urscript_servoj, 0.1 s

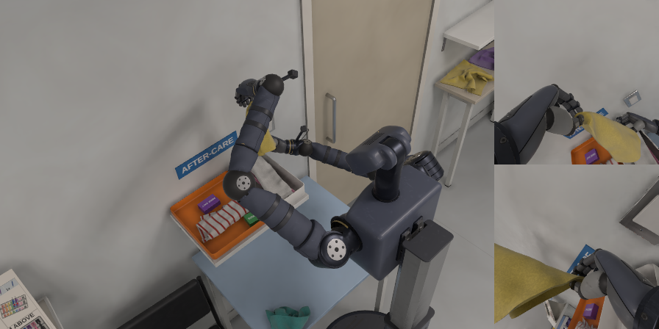R joints 41 15 -36 79 131 -24 0, 640 40 510, -9 97 23, 98 5 17, 0, tips 16 41 123, 21 57 125, 4 55 124, -13 52 121, -27 54 110. L joints 132 24 -85 81 82 -86 54, 573 69 793, 28 -2 -96, -96 7 -28, 1, tips 17 -41 122, 21 -58 125, 5 -56 125, -12 -53 122, -27 -55 109. Torso joints 880. Base. Camera -460 776 1763, 60 -37 -71, -63 -77 -13
servoj([0.7125, 0.2654, -0.6312, 1.3786, 2.2943, -0.4206, 0.0082]) # right
rq_move(255) # right
set_thumb([0.016, 0.041, 0.123]) # right
set_index([0.021, 0.057, 0.125]) # right
set_middle([0.004, 0.055, 0.124]) # right
set_ring([-0.013, 0.052, 0.121]) # right
set_little([-0.027, 0.054, 0.110]) # right
servoj([2.2990, 0.4219, -1.4800, 1.4141, 1.4235, -1.5039, 0.9393]) # left
rq_move(253) # left
set_thumb([0.017, -0.041, 0.122]) # left
set_index([0.021, -0.058, 0.125]) # left
set_middle([0.005, -0.056, 0.125]) # left
set_ring([-0.012, -0.053, 0.122]) # left
set_little([-0.027, -0.055, 0.109]) # left
set_torso([0.880])
set_base([0.000, 0.000, 0.0000])

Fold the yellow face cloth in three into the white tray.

servoj([0.7150, 0.2679, -0.6296, 1.3787, 2.2900, -0.4273, -0.0008]) # right
set_thumb([0.016, 0.048, 0.121]) # right
set_index([0.021, 0.053, 0.123]) # right
set_middle([0.004, 0.054, 0.124]) # right
set_ring([-0.013, 0.053, 0.121]) # right
servoj([2.2982, 0.4260, -1.4794, 1.4168, 1.4233, -1.5036, 0.9378]) # left
rq_move(255) # left
set_thumb([0.017, -0.047, 0.121]) # left
set_index([0.021, -0.053, 0.124]) # left
set_middle([0.005, -0.055, 0.124]) # left
set_ring([-0.013, -0.053, 0.122]) # left
set_base([0.000, 0.000, 0.0001])
